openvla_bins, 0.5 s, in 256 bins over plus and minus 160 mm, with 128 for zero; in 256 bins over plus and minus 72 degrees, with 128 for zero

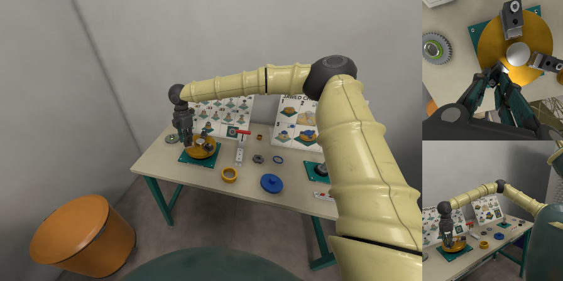R -127 -7 717, 0 77 64, 69 46 -55, 21. Base. Camera 567, 0 -77 -64

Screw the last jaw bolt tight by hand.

128 128 128 128 66 76 47 128 128 128
